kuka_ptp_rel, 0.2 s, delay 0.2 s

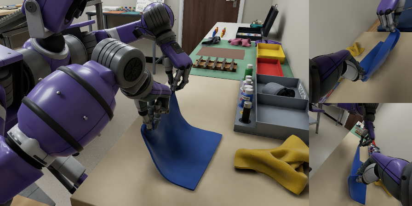R joints 109 51 -51 117 103 -77 -12, 447 -81 144, 3 9 -100, 21 97 10, 0, tips 15 39 125, 23 51 125, 7 46 125, -10 43 56. L joints 137 62 -79 132 85 -79 49, 440 142 146, -4 1 -100, -91 41 4, 0, tips 14 -40 125, 23 -48 125, 5 -48 125, -10 -43 56. Torso joints 303. Base. Camera 629 -566 455, -30 84 -45, 94 34 0

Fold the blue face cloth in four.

R: PTP_REL {A1 -0.03, A2 0.14, A3 0.07, A4 0.25, A5 0.06, A6 0.02, A7 0.13}
R: GRIP(0.4)
